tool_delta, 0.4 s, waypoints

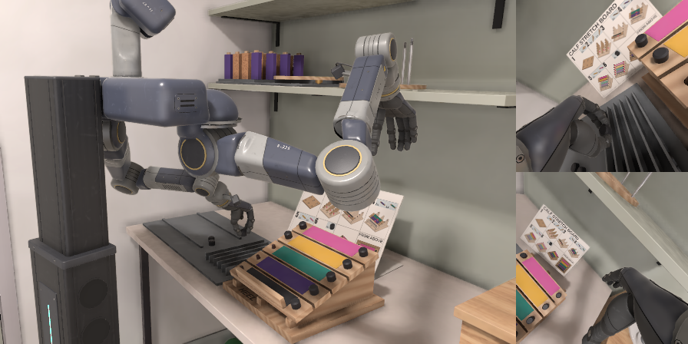R 296 151 980, 0 100 0, 66 0 75, 96, tips 15 -12 123, 21 106 124, 4 106 125, -13 107 122, -28 104 102. L -41 491 1344, 7 98 17, -73 17 -67, 16, tips 15 -32 124, 24 -62 125, 6 -63 125, -10 -41 58, -21 -40 53. Base. Camera 604, 0 21 98, 100 -2 0

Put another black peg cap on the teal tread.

R499500501500500500500 L609519455516505540485t501487496i499509497m500507497r500499499l500499498 B500500500
